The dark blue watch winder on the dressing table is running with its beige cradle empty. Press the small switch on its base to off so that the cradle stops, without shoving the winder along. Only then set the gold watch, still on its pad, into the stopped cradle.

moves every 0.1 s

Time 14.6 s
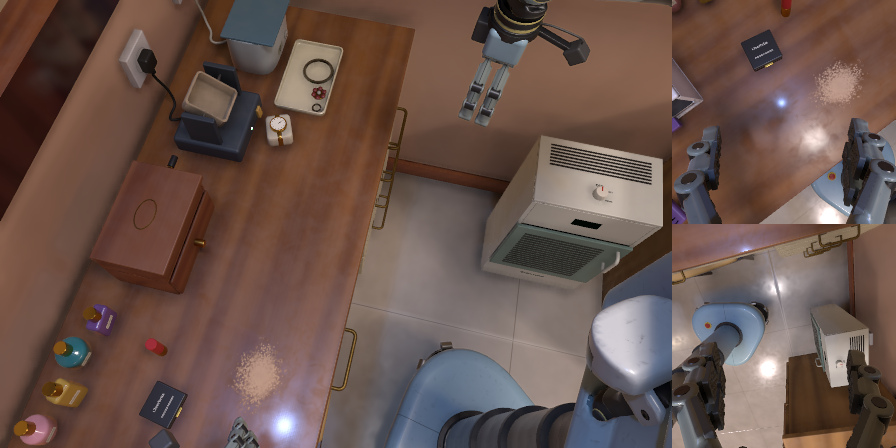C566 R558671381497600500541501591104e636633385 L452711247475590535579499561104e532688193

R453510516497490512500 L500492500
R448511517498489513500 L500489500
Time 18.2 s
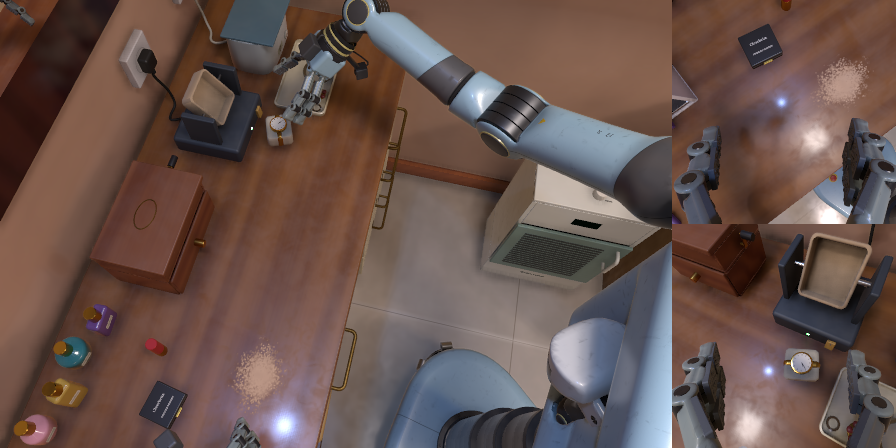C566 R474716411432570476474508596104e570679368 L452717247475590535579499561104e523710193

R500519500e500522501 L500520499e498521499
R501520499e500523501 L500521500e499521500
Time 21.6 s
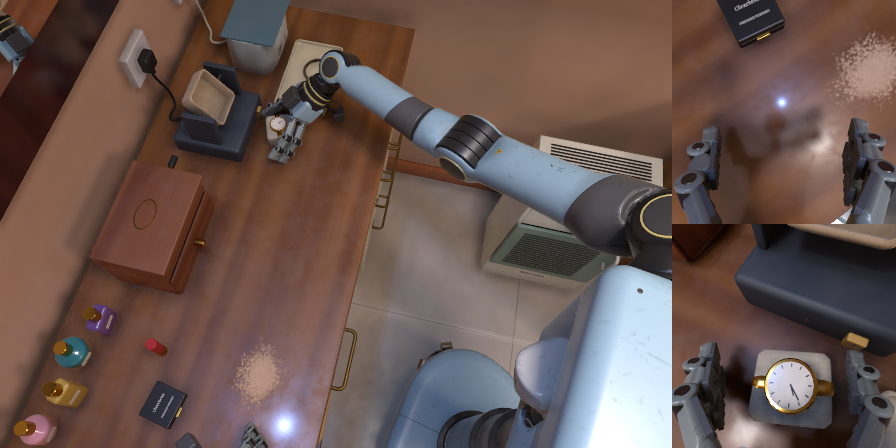C566 R463751411432569476474508596104e556697368 L452740247475590535579499561104e521735193

R501498499
R507493499
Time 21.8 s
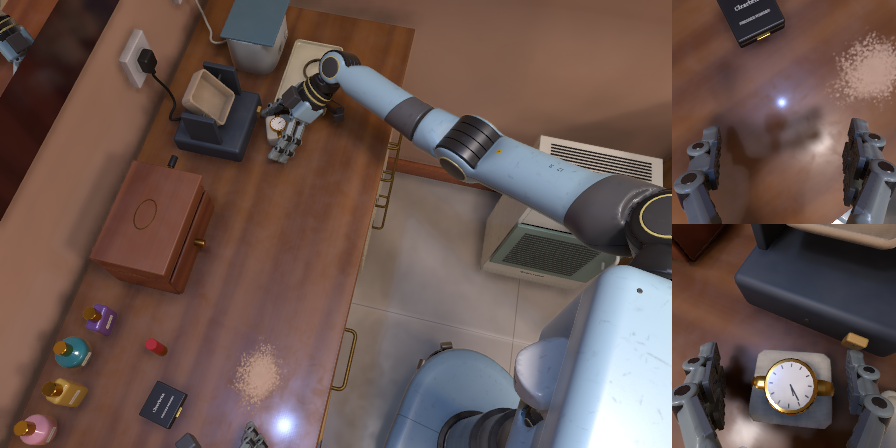C566 R463751410432570476474508596104e557697368 L452740247475590535579499561104e521735193

R513486500501500499500
R516481502503502496500
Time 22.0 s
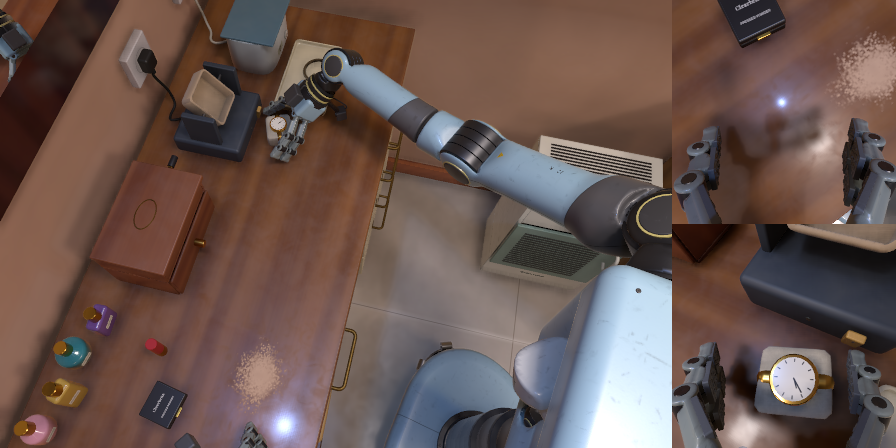C566 R465748410433570477474507596104e561702368 L452740247475590535579499561104e521735193

R515480505505505492500
R511481506506507489500
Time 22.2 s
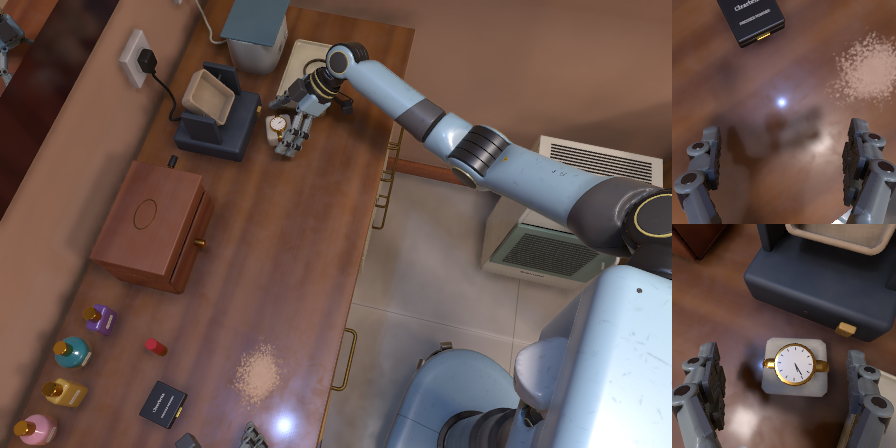C566 R468745411435573480477506597104e564705368 L452740247475590535579499561104e521735193

R507484506506507489476
R503488505505505491500
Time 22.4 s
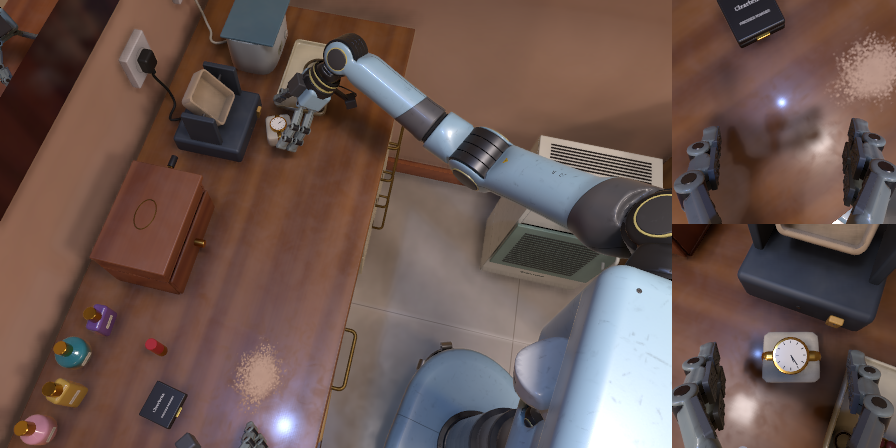C566 R470741413441580488484502599103e564705367 L452740247475590535579499561104e521735193

R502492504504504494500
hold
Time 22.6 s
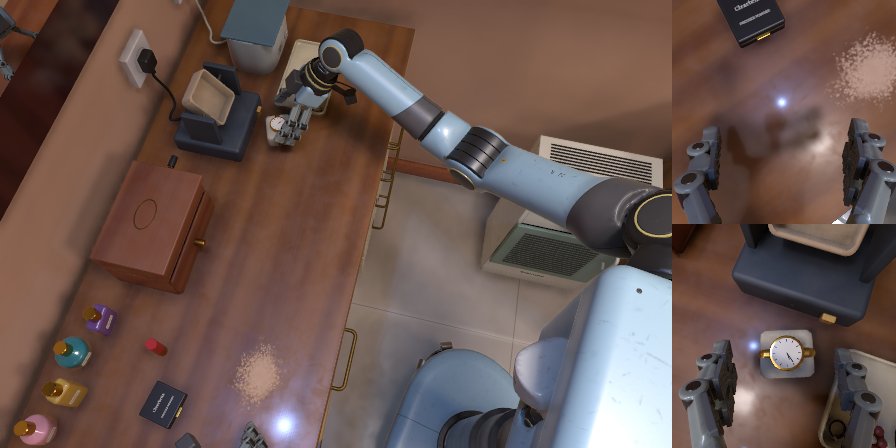C566 R470739414445583493487500599082e562704367 L452740247475590535579499561104e521736193

R501499501500501499500
hold
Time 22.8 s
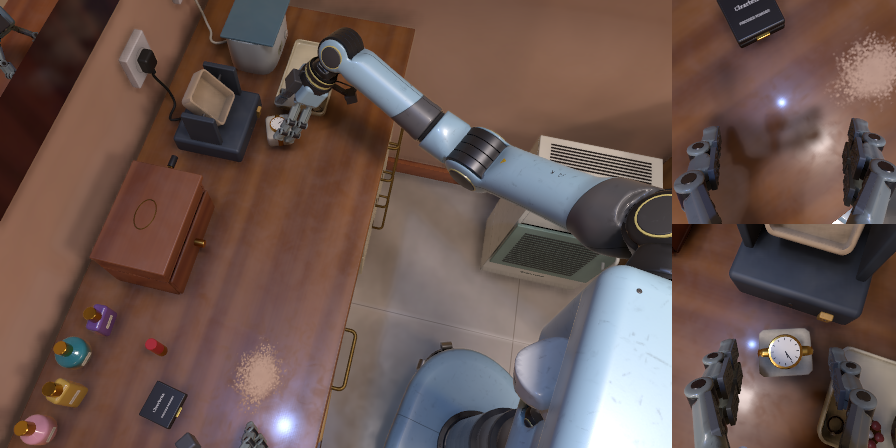C566 R471739414446584493488500599080e562704367 L452740247475590535579499561104e521736193

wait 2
R501499500
hold
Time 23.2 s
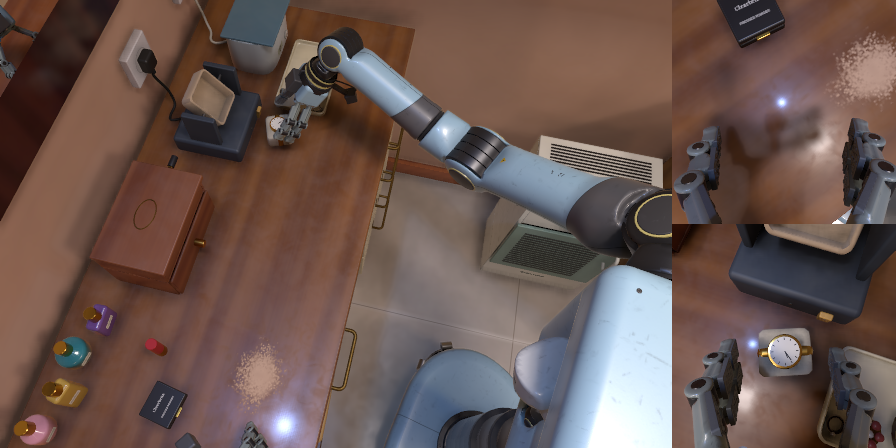C566 R471739414446584493488500599080e562704367 L452740247475590535579499561104e521736193

hold
hold
R495505499
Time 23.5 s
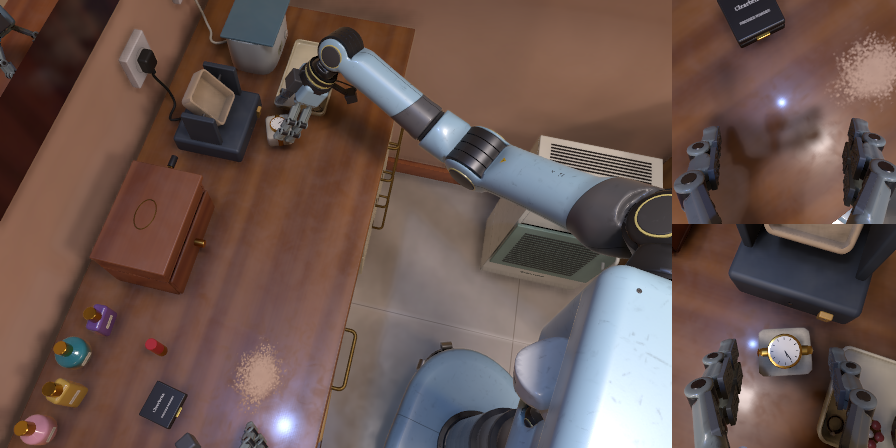C566 R471739414446584493488500599080e562704367 L452740247475590535579499561104e521735193

R491509498
R490511498
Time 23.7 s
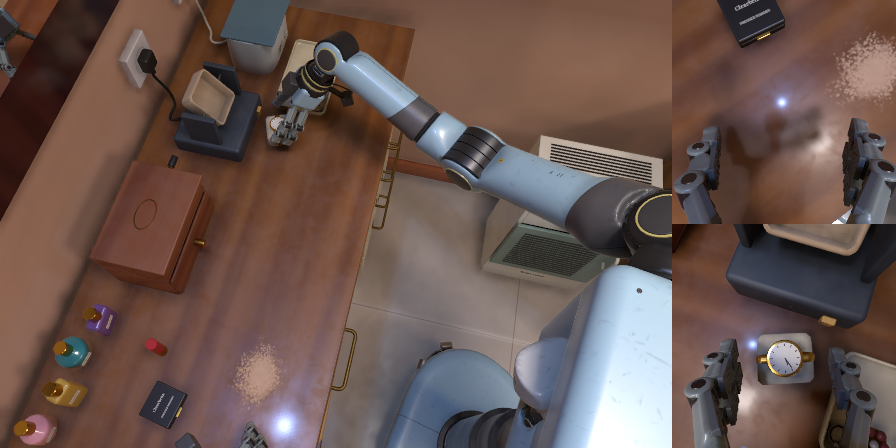C566 R468741414446584493487500599080e560703366 L452740247475590535579499561104e521735193

R493510498
R497506499
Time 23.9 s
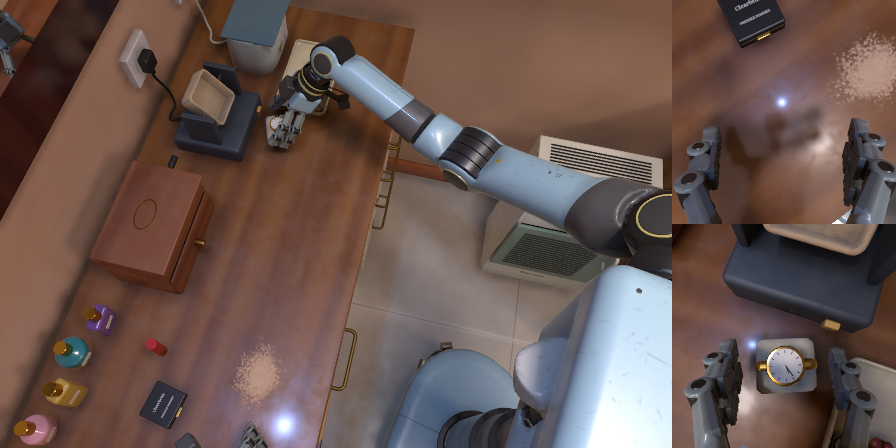C566 R467744413446584493487500599080e559702366 L452740247475590535579499561104e521736193

R499501500
hold
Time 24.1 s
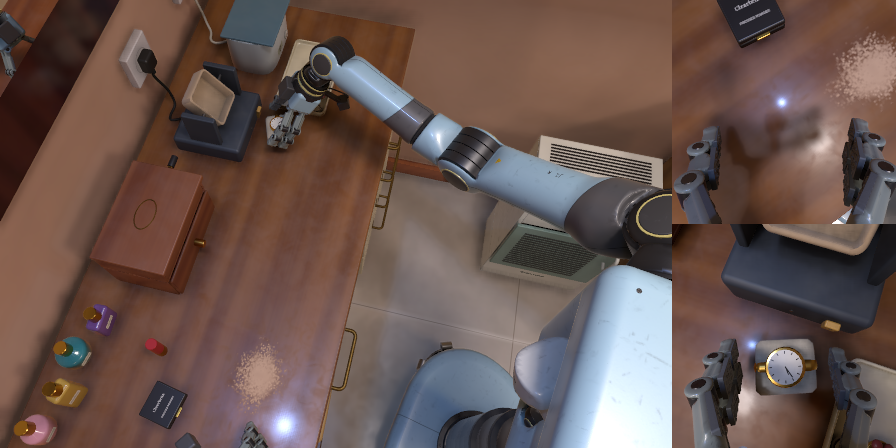C566 R467744413446584493487500599080e558702366 L452740247475590535579499561104e521736193

R500499500501500500479
hold
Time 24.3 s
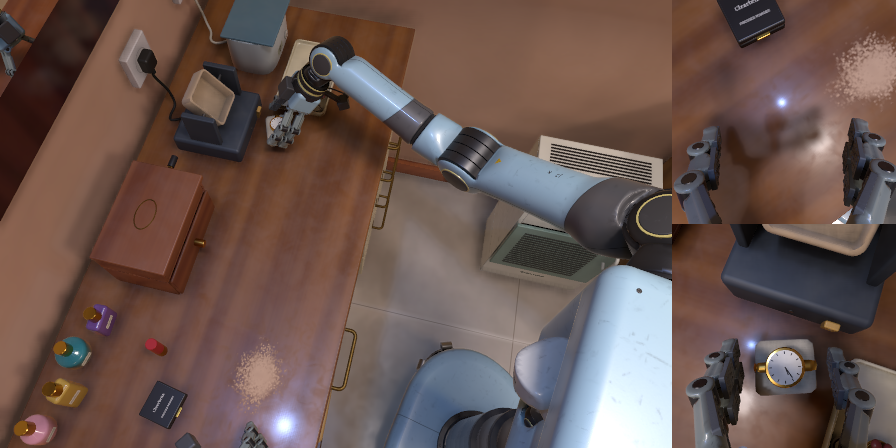C566 R467744414446584493487500599073e558702365 L452740247475590535579499561104e521736193

R501500499500500500500
R501500500
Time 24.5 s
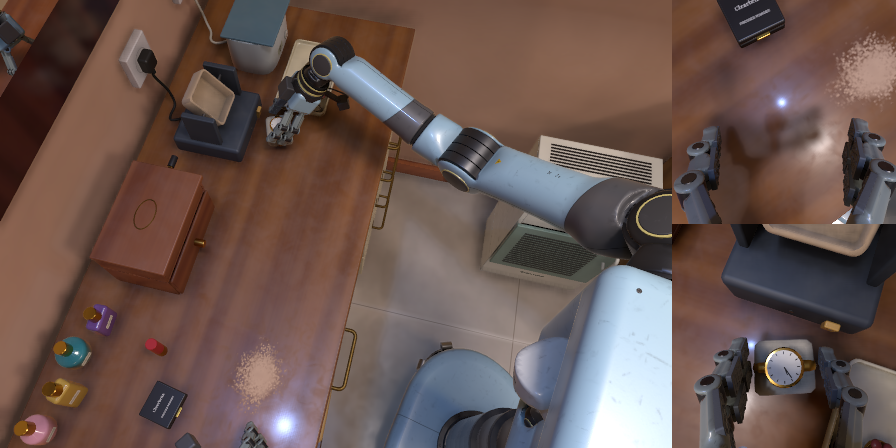C566 R467743413446584493487500599064e559702365 L452740247475590535579499561104e521735193

hold
R500500500
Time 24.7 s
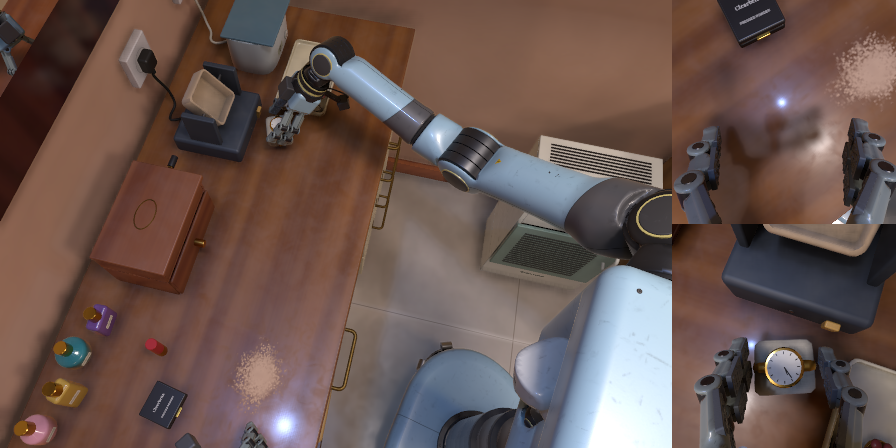C566 R467743413446584493487500599064e558702365 L452740247475590535579499561104e521735193

R500500500500500500492
hold
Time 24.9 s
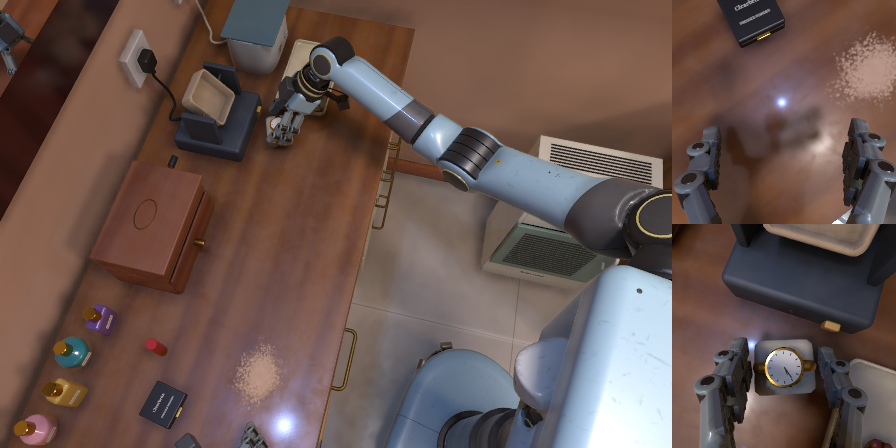C566 R467743413446584493487500599064e558702365 L452740247475590535579499561104e521735193

hold
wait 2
R500491500
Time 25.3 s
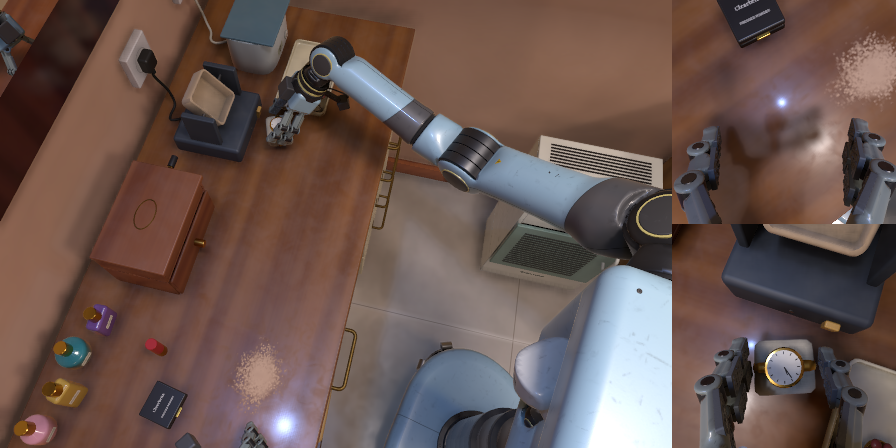C566 R467743413446584493487500599064e558702365 L452740247475590535579499561104e521736193

R500480500499501502500
R498466500499502507500
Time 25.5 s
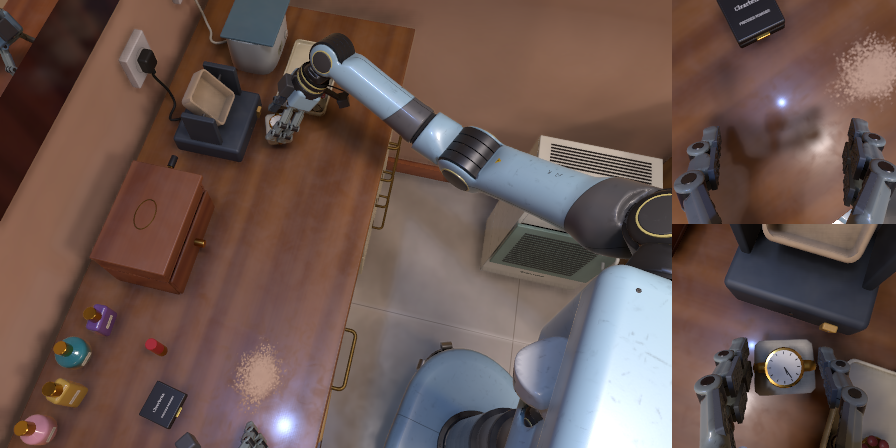C566 R467740414445583493488500599064e559702366 L452740247475590535579499561104e521736193

R498460499499504512500
R497463499500505515500
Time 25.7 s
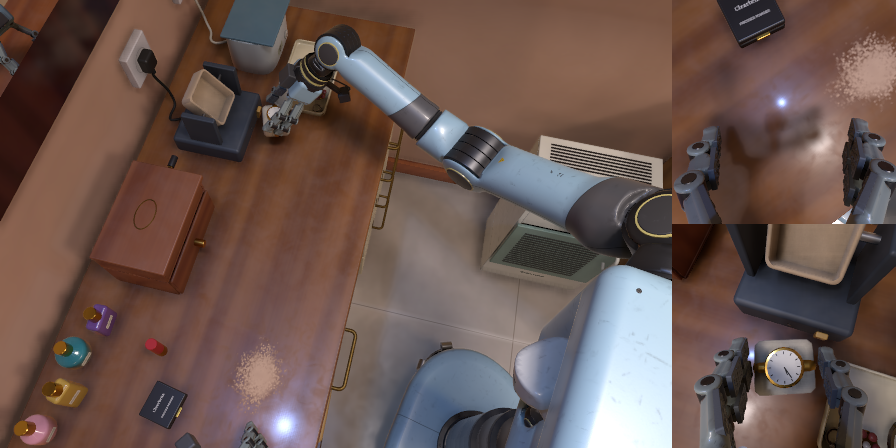C566 R466732413438579495491499600064e562704367 L452740247475590535579499561104e521735193

R496469499499505516500
R495475499499505517500
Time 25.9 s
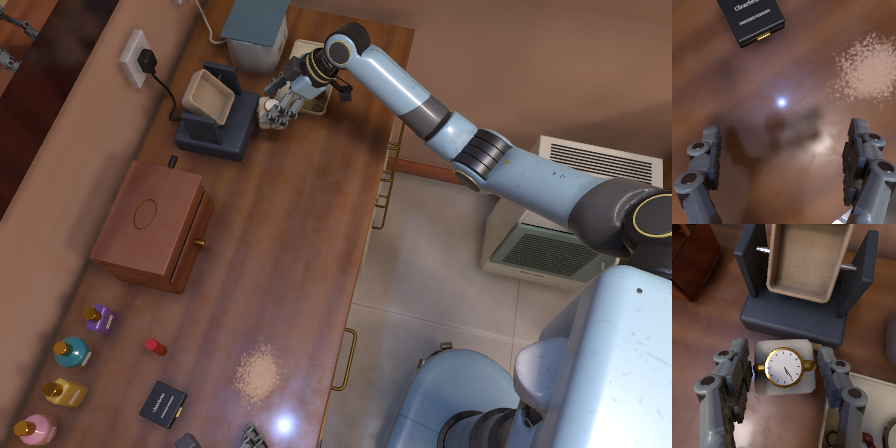C566 R466727413432573497494498600064e566707367 L452740247475590535579499561104e521735193

R496479499499505517500
R496482498499506517500
